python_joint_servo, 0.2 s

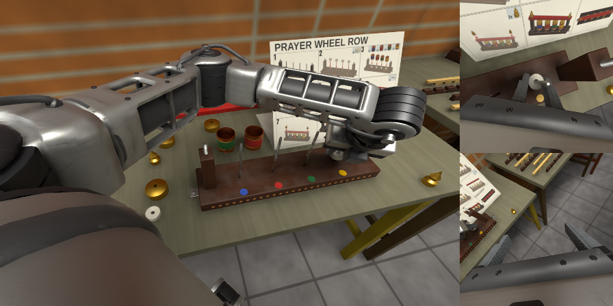R joints 86 93 -59 130 -95 72 32, 412 -339 1019, 70 10 -71, 15 -99 0, 110. L joints 82 16 -88 92 -128 93 96, 526 50 824, 47 18 -86, 36 -93 1, 29. Torso joints 297. Base. Head 38 47. Camera 103 50 1170, 54 43 -73, 62 -78 0
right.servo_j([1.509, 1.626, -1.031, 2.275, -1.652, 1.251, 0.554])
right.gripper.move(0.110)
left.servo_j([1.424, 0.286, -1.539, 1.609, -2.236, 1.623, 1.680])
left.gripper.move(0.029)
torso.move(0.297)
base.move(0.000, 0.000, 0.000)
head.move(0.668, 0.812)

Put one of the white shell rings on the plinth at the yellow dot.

left.servo_j([1.402, 0.284, -1.554, 1.601, -2.260, 1.601, 1.688])
left.gripper.move(0.023)
